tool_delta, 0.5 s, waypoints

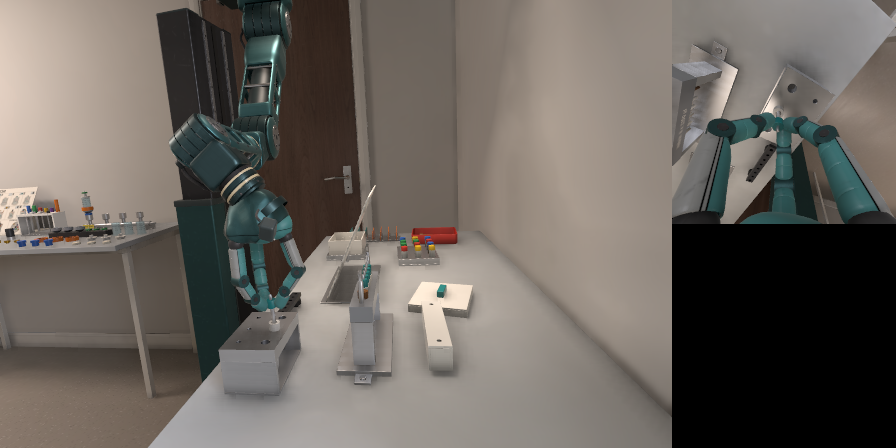R -119 200 527, 0 100 0, -99 0 17, 6, tips 0 -21 152, 6 3 153, -5 3 153. Base. Camera 317, -1 18 98, 100 7 0

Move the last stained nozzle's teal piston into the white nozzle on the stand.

R499500522500500500503t500512495i482489488m519489487 B500500500
